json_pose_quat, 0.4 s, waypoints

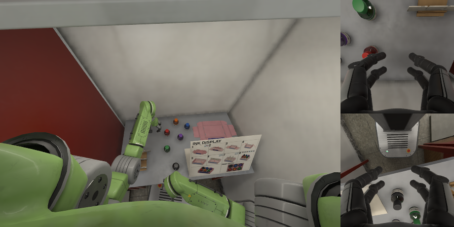R 131 -8 76, 0 0 -100, 0 100 0, 60, tips 18 -38 147, 18 37 147, -18 37 147, -18 -38 147. L 460 183 129, 0 0 -100, -20 98 0, 48, tips 18 32 147, 18 -32 147, -18 -32 147, -18 32 147. Base. Camera 102 9 878, 56 7 -82, 13 -99 0
{"right": {"position": [0.131, -0.008, 0.076], "rotation": [0.001, 0.000, 1.000, 0.001], "gripper": 0.060, "thumb": [0.018, -0.038, 0.147], "index": [0.018, 0.037, 0.147], "middle": [-0.018, 0.037, 0.147], "ring": [-0.018, -0.038, 0.147]}, "left": {"position": [0.460, 0.183, 0.129], "rotation": [0.001, 0.099, -0.995, -0.001], "gripper": 0.048, "thumb": [0.018, 0.032, 0.147], "index": [0.018, -0.032, 0.147], "middle": [-0.018, -0.032, 0.147], "ring": [-0.018, 0.032, 0.147]}, "base": [0.000, 0.000, 0.000]}

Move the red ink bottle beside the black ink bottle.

{"right": {"position": [0.133, -0.013, 0.076], "rotation": [0.001, 0.004, 1.000, 0.001], "index": [0.018, 0.038, 0.147], "middle": [-0.018, 0.038, 0.147]}, "left": {"position": [0.501, 0.095, 0.090], "index": [0.018, -0.032, 0.146], "middle": [-0.018, -0.032, 0.146], "ring": [-0.018, 0.032, 0.146]}}
